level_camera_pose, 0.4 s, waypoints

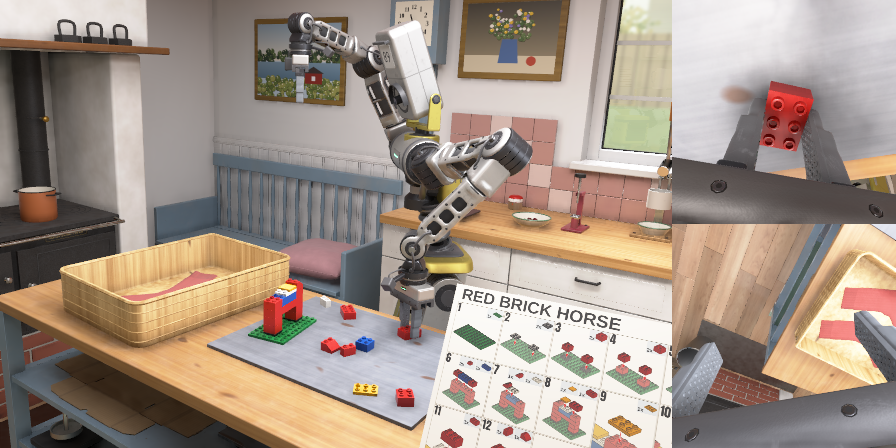R -104 82 1853, 0 100 0, 5 0 -100, 110. L 193 591 1354, 0 100 0, -49 0 87, 30. Base. Camera 618, 1 24 97, 100 -3 0
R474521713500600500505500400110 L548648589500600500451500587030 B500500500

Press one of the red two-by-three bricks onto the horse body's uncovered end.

L537637588500600500445500583000
